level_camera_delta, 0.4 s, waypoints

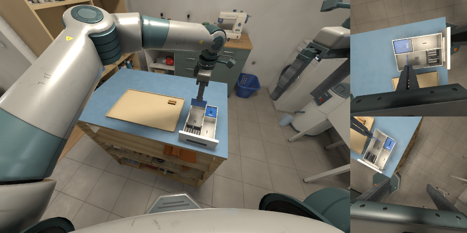R 374 232 286, 0 100 0, 100 0 9, 128. L 123 391 449, 0 100 0, -30 0 -95, 3. Camera 528, 0 76 65, 100 0 0

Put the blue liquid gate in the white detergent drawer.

R499500500500500500500 L502524499500500500497
